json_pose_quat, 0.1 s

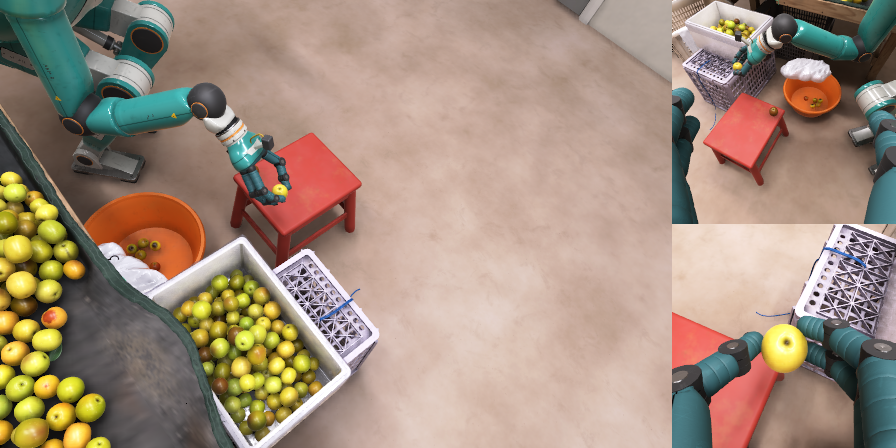R 575 -379 419, 66 -32 -68, -34 -93 11, 26, tips 0 -24 146, 12 18 147, -12 21 147. L 539 51 740, -27 -81 -52, -94 34 -5, 126, tips 0 75 145, 12 -74 147, -12 -74 147. Camera 625 -918 1241, 8 50 -86, 99 7 14
{"right": {"position": [0.575, -0.379, 0.419], "rotation": [0.120, 0.906, -0.136, 0.383], "gripper": 0.026, "thumb": [0.000, -0.024, 0.146], "index": [0.012, 0.018, 0.147], "middle": [-0.012, 0.021, 0.147]}, "left": {"position": [0.539, 0.051, 0.740], "rotation": [0.390, 0.489, -0.720, 0.299], "gripper": 0.126, "thumb": [0.000, 0.075, 0.145], "index": [0.012, -0.074, 0.147], "middle": [-0.012, -0.074, 0.147]}}

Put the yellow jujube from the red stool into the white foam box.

{"right": {"position": [0.582, -0.429, 0.439], "rotation": [0.134, 0.899, -0.174, 0.379], "gripper": 0.011, "thumb": [0.000, -0.018, 0.144], "index": [0.012, 0.013, 0.145], "middle": [-0.012, 0.016, 0.146]}, "left": {"position": [0.539, 0.051, 0.739]}}
